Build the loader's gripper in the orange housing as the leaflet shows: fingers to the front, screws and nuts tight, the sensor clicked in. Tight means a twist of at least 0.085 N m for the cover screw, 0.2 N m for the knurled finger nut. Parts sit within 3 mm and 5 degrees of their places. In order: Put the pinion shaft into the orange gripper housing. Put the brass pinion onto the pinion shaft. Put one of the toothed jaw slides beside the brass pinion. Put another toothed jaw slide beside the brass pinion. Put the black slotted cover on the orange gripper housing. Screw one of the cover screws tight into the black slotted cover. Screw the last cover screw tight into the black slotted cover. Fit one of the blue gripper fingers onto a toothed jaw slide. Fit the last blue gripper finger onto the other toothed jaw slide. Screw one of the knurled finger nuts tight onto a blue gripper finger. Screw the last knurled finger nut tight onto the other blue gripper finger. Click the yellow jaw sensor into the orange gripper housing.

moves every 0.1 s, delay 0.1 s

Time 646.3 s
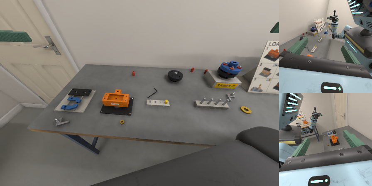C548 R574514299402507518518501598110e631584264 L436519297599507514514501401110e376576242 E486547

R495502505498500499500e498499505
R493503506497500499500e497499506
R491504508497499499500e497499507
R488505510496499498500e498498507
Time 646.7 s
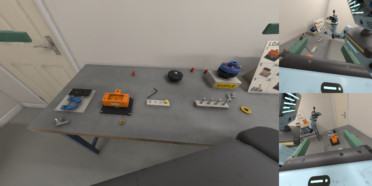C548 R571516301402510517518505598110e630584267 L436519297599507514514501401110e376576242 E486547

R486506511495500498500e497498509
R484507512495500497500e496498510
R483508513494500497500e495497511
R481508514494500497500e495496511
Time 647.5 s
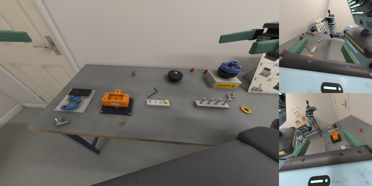C548 R554523313404524514518520596110e626580277 L436519297599507514514501401110e376576242 E486547

R472515514494501494500e493493514
R471516513494501493500e493493515
R471517512494502492500e493491515
R471518511495502491500e493490515
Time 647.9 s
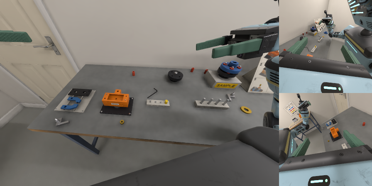C548 R544529318406533512521526594110e624578281 L436519297599507514514501401110e376576242 E486547

R471519510495502491500e493489514
R472521509495502491500e493489513
R473522508496503491500e493488513
R474523508497503490500e493488513
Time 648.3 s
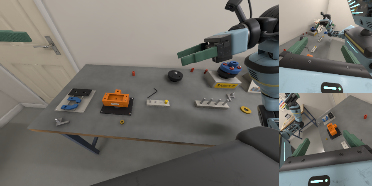C548 R530539322413548512529530591110e620572289 L436519297599507514514501401110e376576242 E486547

R476523507498503490500e493487512
R478524506498504490500e494486511
R481525506498504490500e494486510
R483524506499504490500e494486510
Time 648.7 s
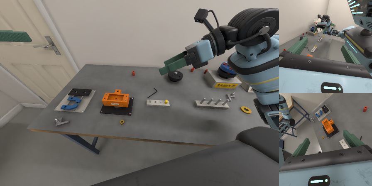C548 R520550325423562515539527588110e617566294 L436519297599507514514501401110e376576242 E486547

R485524506500504490500e495485509
R488525505501504490500e495486508
R491523505501504490500e496486507
R493523505501504491500e496486506
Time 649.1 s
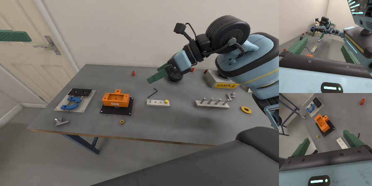C548 R515560328434572519547520586110e615560298 L436519297599507514514501401110e376576242 E486547

R494522505501504492500e496487505
R496520505502504492500e498488504
R498519505502504492500e497488504
R500518505502504493500e496489504
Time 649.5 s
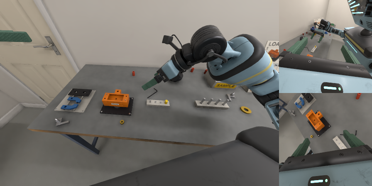C548 R513569330444579525555512583110e613555300 L436519297599507514514501401110e376576242 E486547

R501516505502504494500e498490503
R502514505502503494500e497491503
R502511504502502495500e498491502
R502510504502502496500e499493501
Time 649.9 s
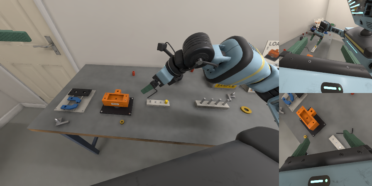C548 R514575332453583530559505581110e612551301 L436519297599507514514501401110e376576242 E486547

R503509503501502496500e499494501
R502507503501502497500e499495501
R502505502501502498500e501496500
R501503501
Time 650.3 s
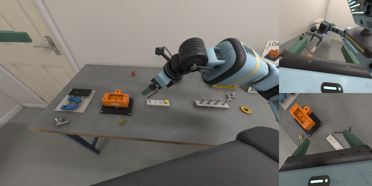C548 R515579334457584533561501579110e612549301 L436519297599507514514501401110e376576242 E486547

hold
hold
hold
R500505500500500500460
R500510500500500500460
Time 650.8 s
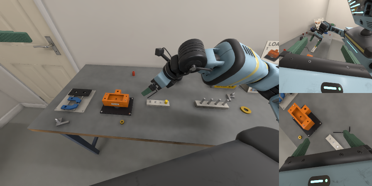C548 R515579334458584533562500579110e612549301 L436519297599507514514501401110e376576242 E486547

R500519500500500500460
R500526500500500500460
R500531500500500500460
R500529500500500500464
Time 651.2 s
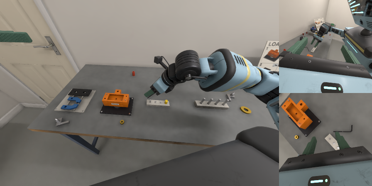C548 R515588334458585533562500579054e612552301 L436520297599507514514501401110e376576242 E486547

R500522499
R500514499
R500506500
hold
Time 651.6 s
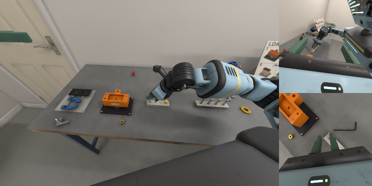C548 R515597334458585533562500579025e613557300 L436519297599507514514501401110e376576242 E486547

hold
hold
R501504501
R503509503e503500498
R504515504
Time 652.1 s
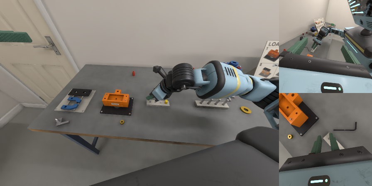C548 R515598334458585533562500579025e613557299 L436519297599507514514501401110e376576242 E486547

R503518504
R502517502
R501512500
R500506500
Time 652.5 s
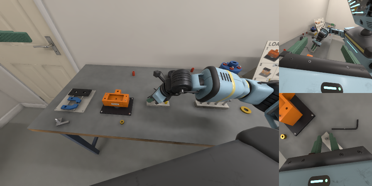C548 R517605335458585533562500579025e614559298 L436519297599507514514501401110e376576242 E486547

hold
hold
hold
R500500500500500500475
hold
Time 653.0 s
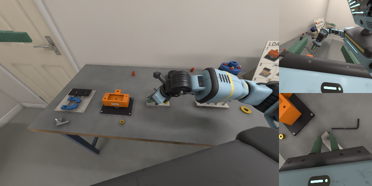C548 R516606335458585533562500579018e614560298 L436519297599507514514501401110e376576242 E486547

hold
hold
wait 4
R500494500
R499487499
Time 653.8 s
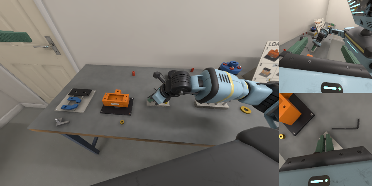C548 R516606335458585533562500579007e614560298 L436519297599507514514501401110e376576242 E486547

R495477499500502500500
R489469499500505500500
R478465499500511500500e474485520
R468466499499516500500
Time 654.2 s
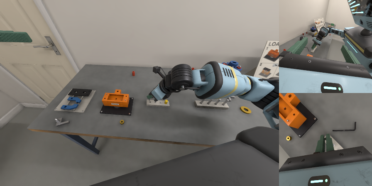C548 R513595335460584535566500575007e608555303 L436519297599507514514501401110e376576242 E486547

R460470498499519499500
R456475498500520499500
R453481497500522499500
R452486497500523500500
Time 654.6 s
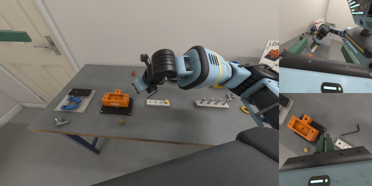C548 R496582334472585545584500554007e583550314 L436519297599507514514501401110e376576242 E486547

R453492497500522500500
R456499496500521500500
R465508496500517500500
R475515498500512500500
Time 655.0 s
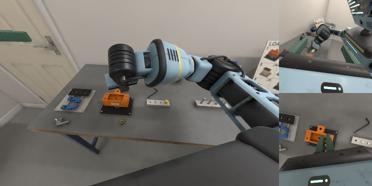C548 R478579333486585551596500527007e561548316 L436519297599507514514501401110e376576242 E486547

R486516499500507500500e482504497
R494514499
R499508500
hold
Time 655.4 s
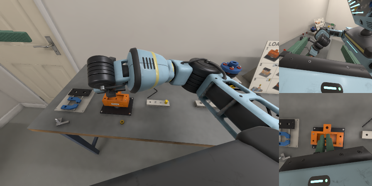C548 R471586332492585553599499515007e551550315 L436519297599507514514501401110e376576242 E486547

hold
hold
R499502500
R499505500500501500500
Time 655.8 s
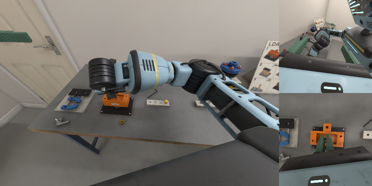C548 R471587333492585553599500516007e551550315 L436519297599507514514501401110e376576242 E486547

R499509500
R499510500501501499500
R499510500
R500510500
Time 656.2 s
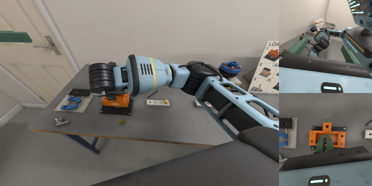C548 R470591332493584554599498514007e550552314 L436519297599507514514501401110e376576242 E486547

R500510500
R500510500
R500509500
R500507500
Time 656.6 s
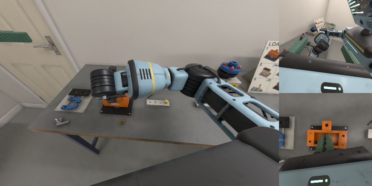C548 R470595333493584554599498514007e550554314 L436519297599507514514501401110e376576242 E486547

hold
R500501500
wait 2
R500500500500500500533
hold
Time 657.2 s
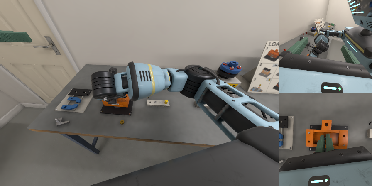C548 R470596333493584554599499514007e550555314 L436519297599507514514501401110e376576242 E486547

hold
hold
hold
hold
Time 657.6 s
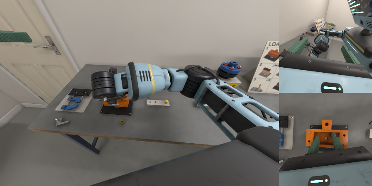C548 R470596332493584554599499514039e550555314 L436519297599507514514501401110e376576242 E486547

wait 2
R501494501
R501488500
R502482496500499500500
R503482490500498500500
R507488480500495501500
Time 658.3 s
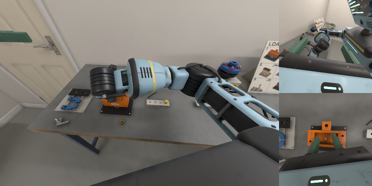C548 R471590331493584554599499515040e550552314 L436519297599507514514501401110e376576242 E486547

R510499470499492501500
R514512462499490500500
R515520459499489500500
R514525462499490500500e510514499
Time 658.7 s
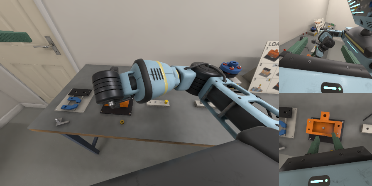C548 R475591318486584552596500527040e556555315 L436519297599507514514501401110e376576242 E486547

R511525468499492501500e508513499
R507521479
R503514490500498500500
R501507496
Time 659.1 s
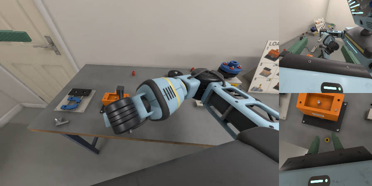C548 R479600307480585550593501536040e558559314 L436519297599507514514501401110e376576242 E486547

R500503499
hold
hold
R499504500
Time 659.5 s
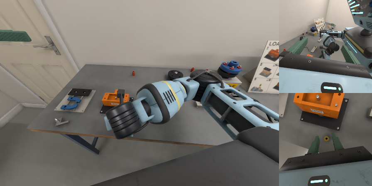C548 R480602306480584550593500537040e558560314 L436519297599507514514501401110e376576242 E486547

R499510500499499500500
R499516500
R499518500
R499517500
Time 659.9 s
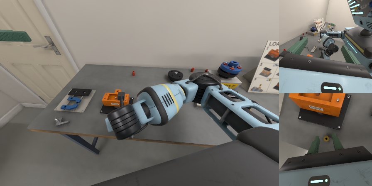C548 R479608306480585549593501538040e559563313 L436519297599507514514501401110e376576242 E486547

R500512500
R500506500
hold
R500500500
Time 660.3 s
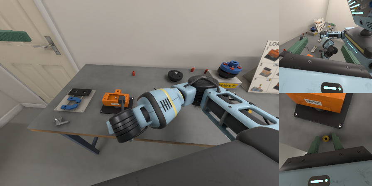C548 R479611306480585549593501538040e559565313 L436519297599507514514501401110e376576242 E486547

hold
R500500500500500500460
hold
hold
hold
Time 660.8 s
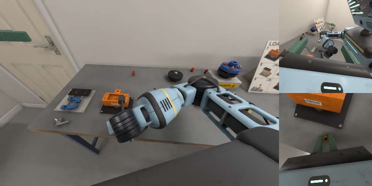C548 R479611306480585549593501538018e559565313 L436519297599507514514501401110e376576242 E486547

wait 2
R500495500
R500488501
R499479505500503500500
R497471510500506499500
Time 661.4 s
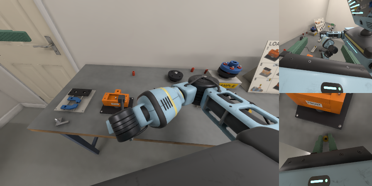C548 R479609306480585549593501538018e559564313 L436519297599507514514501401110e376576242 E486547

R494466519500510499500e488469504
R492464526501514499500e485461504
R489466532501518499500e483460502
R488472535500521499500e481463499
